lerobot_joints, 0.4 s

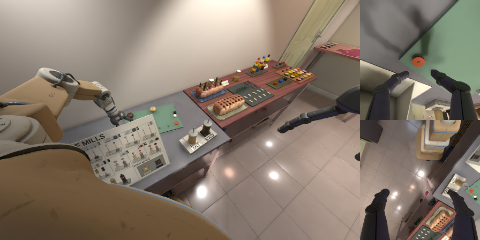R joints 135 15 -108 92 -84 43 72, 374 -165 439, 0 0 -100, 0 100 0, 126, tips 0 -74 146, 0 74 147. L joints 75 63 -127 52 -39 44 -80, 319 550 61, 4 -37 -93, 99 12 0, 45, tips 0 31 146, 0 -31 146. Torso joints 671. Base. Head 30 48. Camera 83 43 679, 58 33 -75, 50 -87 0
{"right_j1.pos": 135.1, "right_j2.pos": 15.1, "right_j3.pos": -108.5, "right_j4.pos": 92.1, "right_j5.pos": -84.1, "right_j6.pos": 42.8, "right_j7.pos": 72.1, "right_grip.pos": 100, "right_thumb_x.pos": 0.0, "right_thumb_y.pos": -74.4, "right_thumb_z.pos": 146.1, "right_index_x.pos": 0.0, "right_index_y.pos": 73.6, "right_index_z.pos": 146.7, "left_j1.pos": 75.5, "left_j2.pos": 63.0, "left_j3.pos": -127.5, "left_j4.pos": 52.0, "left_j5.pos": -38.9, "left_j6.pos": 44.0, "left_j7.pos": -79.6, "left_grip.pos": 36, "left_thumb_x.pos": 0.0, "left_thumb_y.pos": 31.3, "left_thumb_z.pos": 145.8, "left_index_x.pos": 0.0, "left_index_y.pos": -30.8, "left_index_z.pos": 146.3, "t1.pos": 671.4, "forward.pos": 0.0, "left.pos": 0.0, "turn_left.pos": 0.0, "pan.pos": 30.0, "tilt.pos": 48.1}

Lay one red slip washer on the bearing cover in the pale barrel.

{"right_j1.pos": 135.0, "right_j2.pos": 15.0, "right_j3.pos": -108.5, "right_j4.pos": 92.1, "right_j5.pos": -84.1, "right_j6.pos": 42.8, "right_j7.pos": 72.1, "right_grip.pos": 100, "right_thumb_x.pos": 0.0, "right_thumb_y.pos": -74.4, "right_thumb_z.pos": 146.1, "right_index_x.pos": 0.0, "right_index_y.pos": 73.6, "right_index_z.pos": 146.8, "left_j1.pos": 73.8, "left_j2.pos": 62.7, "left_j3.pos": -127.5, "left_j4.pos": 50.4, "left_j5.pos": -37.5, "left_j6.pos": 45.0, "left_j7.pos": -79.7, "left_grip.pos": 36, "left_thumb_x.pos": 0.0, "left_thumb_y.pos": 30.5, "left_thumb_z.pos": 145.4, "left_index_x.pos": 0.0, "left_index_y.pos": -30.5, "left_index_z.pos": 146.5, "t1.pos": 671.4, "forward.pos": -0.1, "left.pos": 0.0, "turn_left.pos": 0.0, "pan.pos": 30.0, "tilt.pos": 48.1}
